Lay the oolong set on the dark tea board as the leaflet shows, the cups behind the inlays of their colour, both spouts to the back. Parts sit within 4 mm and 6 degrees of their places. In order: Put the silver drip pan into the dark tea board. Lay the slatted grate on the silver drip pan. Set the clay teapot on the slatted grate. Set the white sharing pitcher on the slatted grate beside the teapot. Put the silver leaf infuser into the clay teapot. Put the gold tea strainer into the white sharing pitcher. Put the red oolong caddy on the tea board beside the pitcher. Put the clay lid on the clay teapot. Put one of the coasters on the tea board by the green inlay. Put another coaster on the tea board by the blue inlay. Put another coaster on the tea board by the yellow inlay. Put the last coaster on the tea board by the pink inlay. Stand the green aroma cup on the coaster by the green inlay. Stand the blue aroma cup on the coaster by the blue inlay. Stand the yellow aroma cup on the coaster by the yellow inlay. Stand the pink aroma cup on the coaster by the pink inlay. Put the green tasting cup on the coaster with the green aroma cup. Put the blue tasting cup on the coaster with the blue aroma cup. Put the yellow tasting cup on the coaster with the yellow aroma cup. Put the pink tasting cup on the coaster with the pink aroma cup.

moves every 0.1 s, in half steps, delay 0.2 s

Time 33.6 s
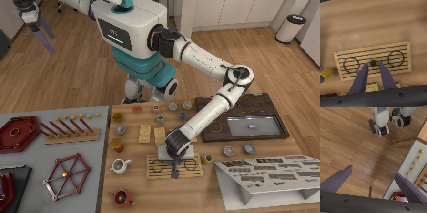C557 R351624434500600500535500406128e341585503 L508687296500600500400500496032e562604345

hold
L501506499
L500514497
L500526497
L500532500500500500468
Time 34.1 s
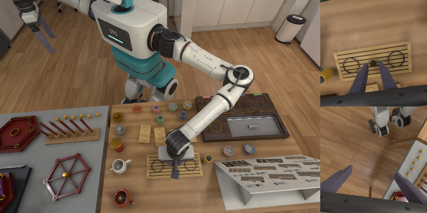C557 R351624434500600500535500406128e341585503 L508688295500600500400500496032e561604345

L501526501
L500514500
L500506500
hold
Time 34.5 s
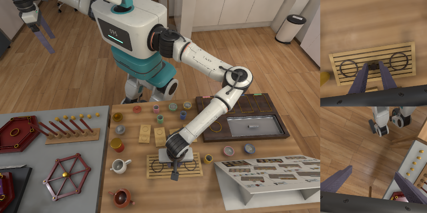C557 R351624434500600500535500406128e341585503 L508694295500600500400500496028e560604344

hold
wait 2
L500484500
L500462500
L500432500
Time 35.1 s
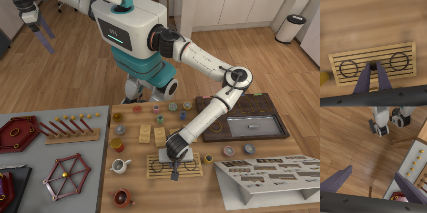C557 R351624434500600500535500406128e341585503 L508693295500600500400500496018e561604344

L501410501
L508410506
L520424514
L546446531e532514541
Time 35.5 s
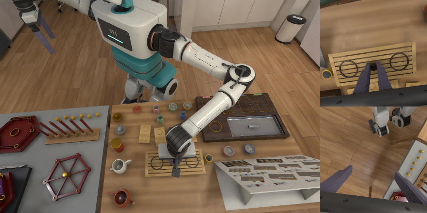C557 R351624434500600500535500406128e341585503 L509675296500600500400500496018e564604347

L571464546e546524566
L585484556e549532582
L587498559
L589508560
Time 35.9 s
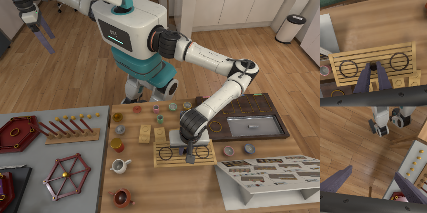C557 R351624434500600500535500406128e341585503 L523666305500600499400500496018e573608361

L590510559
L590510556
L593508553
L595508549
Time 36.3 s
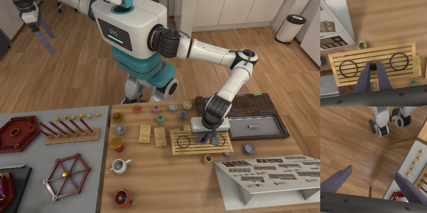C557 R351624434500600500535500406128e341585503 L543668318500600500400500496018e580613383

L595510546e507484583
L598510541e503470570
L600508537e499480562
L600508534e496498549
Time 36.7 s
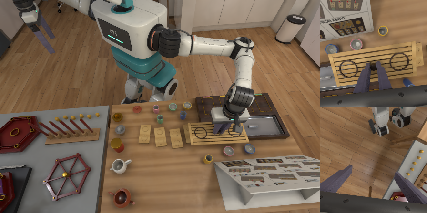C557 R351624434500600500535500406128e341585503 L564670329500600500400500496018e582610401

L603508531
L603510528
L602510527e498500515
L602512527e498504510
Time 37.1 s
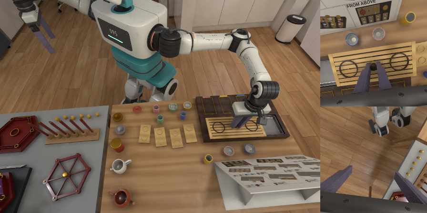C557 R351624434500600500535500406128e341585503 L587673336499600500400499496018e581609410

L599514527e500502500
L584522522
L561532515
L536530508500502497500
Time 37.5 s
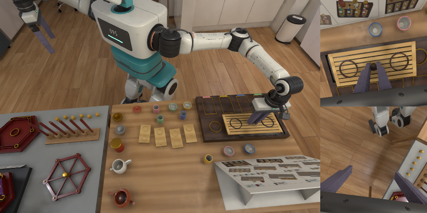C557 R351624434500600500535500406128e341585503 L609676342499600500400499496018e581610411

L515522502
L504512499
hold
hold
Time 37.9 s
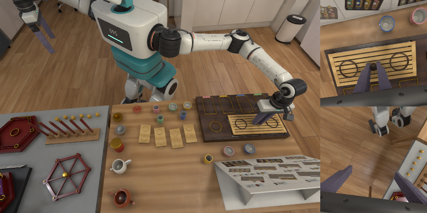C557 R351624434500600500535500406128e341585503 L614681343500600500400500497018e581611410

hold
L497502500497498503500
L497508500493498504500
L500508500
L501506501
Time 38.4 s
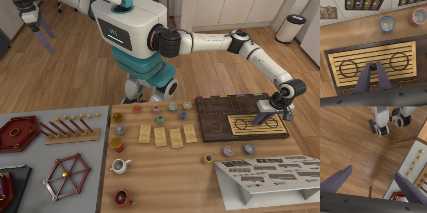C557 R351624434500600500535500406128e341585503 L614682343499600498400499496018e580612411

L503506503
L504506504
L501506501503500500500
L499508499506500497511
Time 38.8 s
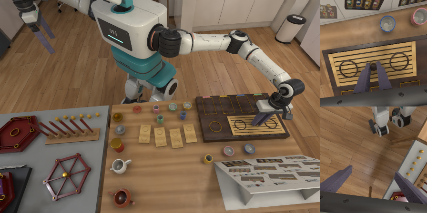C557 R351624434500600500535500406128e341585503 L614684343499600497400498496018e580613412

L499508499506500497500
L499504499
L499502499
hold
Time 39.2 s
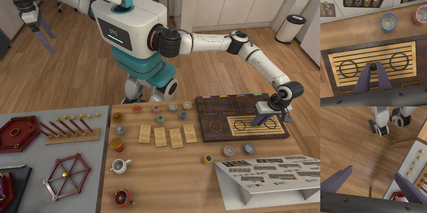C557 R351624434500600500535500406128e341585503 L614685343500600500400500496018e581612410

hold
hold
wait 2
L500482500e500498503
L496464498500498500540e501492501
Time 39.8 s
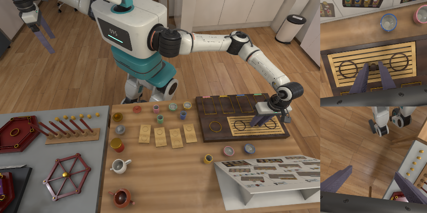C557 R351624434500600500535500406128e341585503 L614685343500600500400500496029e581612410

L478454490500496500540e501486501
L456452478500492500540e503482495
L431462465500486500540e503486489
L413478457500482500537e504494480
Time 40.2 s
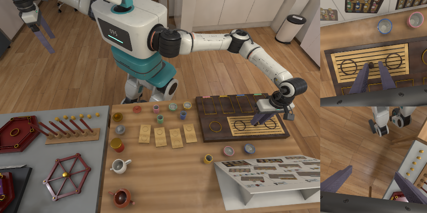C557 R351624434500600500535500406128e341585503 L609676340500600500400500493049e581610410

L406490455500480500500e503502476
L406496452500480500500e503504465
L405498451501480501500e504502456
L404498452500480503500e503504455
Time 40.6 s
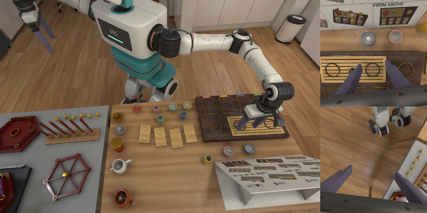C557 R351624434500600500535500406128e341585503 L589673330501600500402501478085e582609405

L404498452500480503500e500504446
L404500452500480500500e498502438
L405498451500480500500e495500435
L406498452499480501500
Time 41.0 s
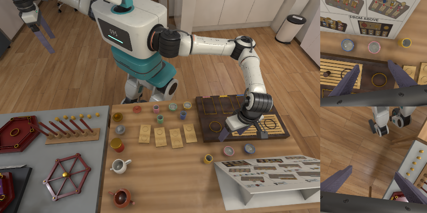C557 R351624434500600500535500406128e341585503 L567673319501600500407501463086e582610393

L405498454499478501500
L405498454500478503500
L404498452500480503500e475496418
L405498451500480500500e469498418
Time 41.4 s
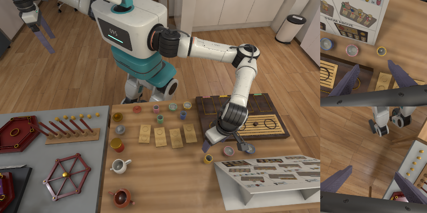C557 R351624434500600500535500406128e341585503 L546672309500600500414500448086e579607376

L405498451500480500500
L404498452499480501500
L405498454499480501500
L406498452499480501500
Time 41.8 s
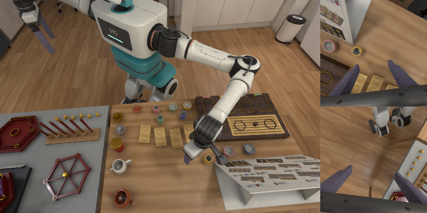C557 R351624434500600500535500406128e341585503 L524672298500600500423500436086e570605357

L405498451499480501500
L405498451500482500500
L404498452500482500500
L405498454499480501500
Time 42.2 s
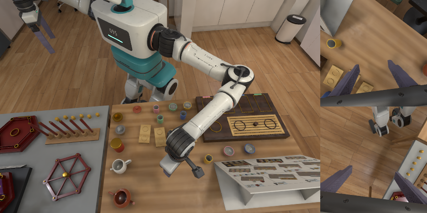C557 R351624434500600500535500406128e341585503 L503671287500600501434501425086e556601340

L406498452499480501500
L406498452497480500500
L404498452497480500500
L405498451499480501500
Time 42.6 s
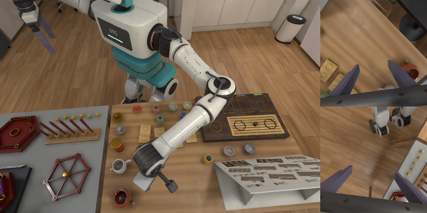C557 R351624434500600500535500406128e341585503 L481671276500600501447501415086e536600327

L406504452499480501500
L411512454497482500500
L424522460497486500500
L444532470497488500500
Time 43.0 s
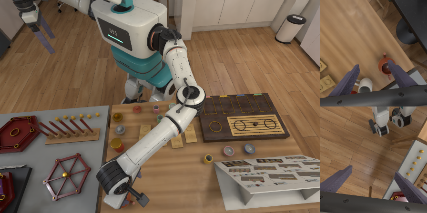C557 R351624434500600500535500406128e341585503 L460672266500600501460501408086e511601321

L469530480
L488524489497498500500
L497512494
hold
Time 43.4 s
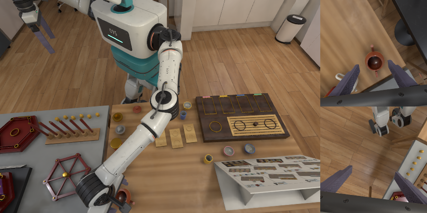C557 R351624434500600500535500406128e341585503 L452678262500600500466500406086e498604321

hold
L501506499
L501516499
L501532499501500501500
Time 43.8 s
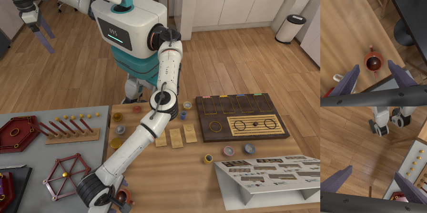C557 R351624434500600500535500406128e341585503 L452679261500600500466500406086e498605321

L499542499
L500548500
L500546500500500500460
L500534500500500500460
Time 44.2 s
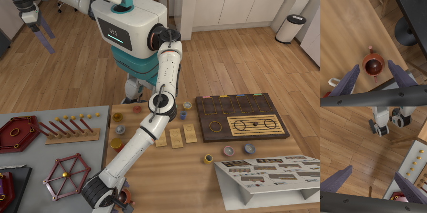C557 R351624434500600500535500406128e341585503 L452688261500600500466500406086e496609321

L499516499499500499460
L501506499
hold
L500500500500500500460
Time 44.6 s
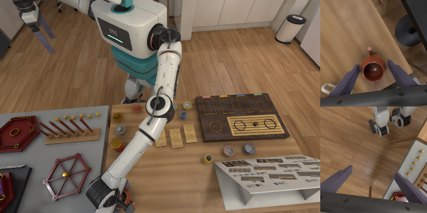C557 R351624434500600500535500406128e341585503 L452693261500600500466500406071e494611321

L500500500500500500490
L500500500500500500490
L500500500500500500490
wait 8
L504484502
L512468505500502500500
L539458516500506500500e573468494
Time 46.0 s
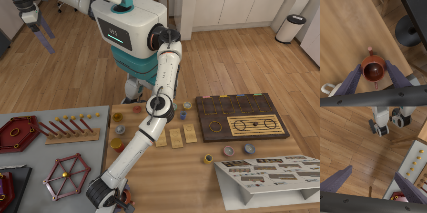C557 R351624434500600500535500406128e341585503 L452692261501600500466500406071e495611321

L565458531501512501500e609462499
L587466540501516501500
L597474545503518500500
L598478547503518500500
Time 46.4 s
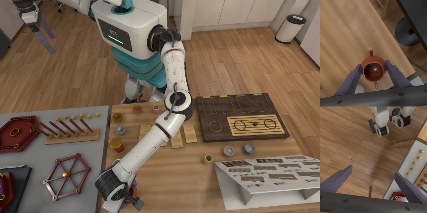C557 R351624434500600500535500406128e341586502 L465683267500600499458499409071e517604321

L597478545503518500500
L597480545503520500500
L598480544501520499500
L599480545501518499500
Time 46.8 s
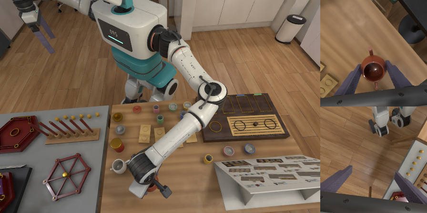C557 R351624434500600500535500406128e341586503 L487679277500600500445499416071e541602329

L597478545501518499500
L598478544501518499500
L598480544501518499500
L597480545501518501500
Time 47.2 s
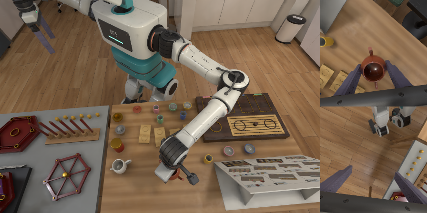C557 R351624434500600500535500406128e341586503 L509674287500600499434500425071e559603343

L597480545501518501500
L597480545501518499500
L598482544500518497500
L598488544501518499500e534514574
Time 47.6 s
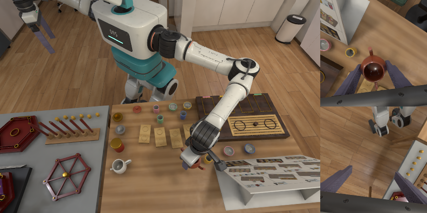C557 R351624434500600500535500406128e341586503 L531670297499600500424499435071e572605360

L598494544501518499500e528518574
L597502545500518500500e524512575
L598506547501518499500e520506573
L598504544501518499500e513508563
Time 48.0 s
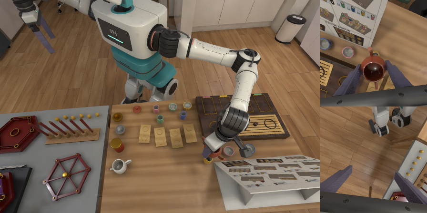C557 R351624434500600500535500406128e341585503 L553668307500600500416499446071e579608377

L598504544500518500500e509508561
L598504544500520500500e507504558
L598504544500520497500e504500553
L598504544500518497500e502500544
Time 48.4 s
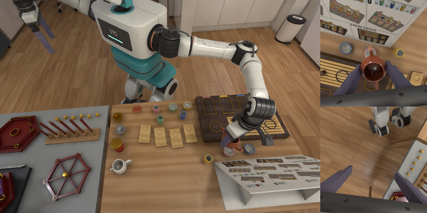C557 R351624434500600500535500406128e341585503 L575669317499600500409499459071e582610392

L598504544500518500500e501498540
L598504544500518500500e499496535
L598504544500518497500e500496524
L599504545500520497500e501492516
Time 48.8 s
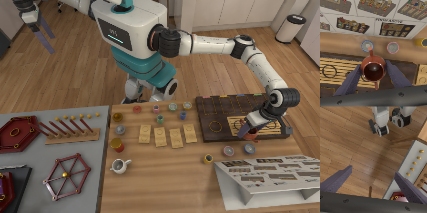C557 R351624434500600500535500406128e341585503 L597671327499600500404499473071e582610400

L598506544500520500500e500492508
L598508544499518499500e501496499
L594512542500518497500e500498492
L579522537500516497500e501506486
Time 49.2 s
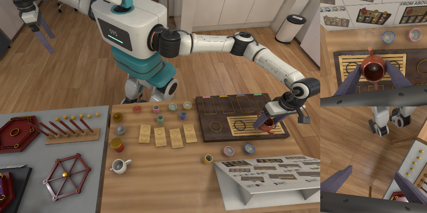C557 R351624434500600500535500406128e341585503 L619672337499600499401499487071e582609402

L561532526500512497500
L536530513
L515522505
L503512500501502499500
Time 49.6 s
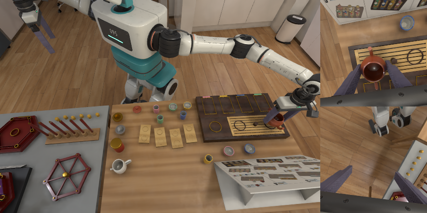C557 R351624434500600500535500406128e341585503 L633678344500600500400500496071e582610399

L499504499500502500500
hold
hold
L499504499
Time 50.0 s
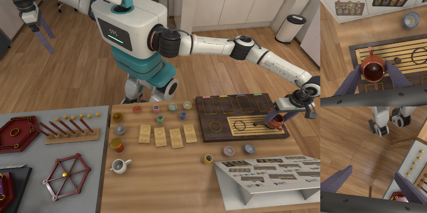C557 R351624434500600500535500406128e341585503 L633680344500600500400500497071e582611399

L499512499
L500512500
L500508500500500500511
L500506500
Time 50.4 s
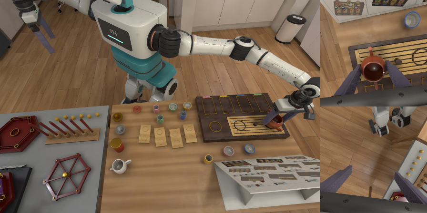C557 R351624434500600500535500406128e341585503 L633682343500600500400500497071e582612398

hold
hold
hold
hold
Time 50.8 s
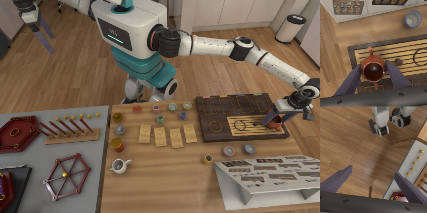C557 R351624434500600500535500406128e341585503 L633683343500600500400500497071e582612398

hold
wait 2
L500484500
L500464500
L494446500500502500500
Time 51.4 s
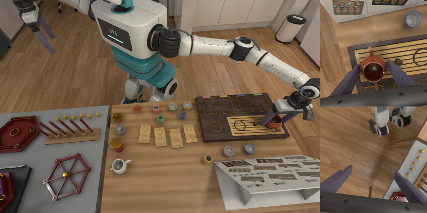C557 R351624434500600500535500406128e341585503 L633681343500600500400500497082e582611398

L483434496500504500490
L455442489500508500500
L427458482500512500500e500492530
L411476475500514500500e499506525
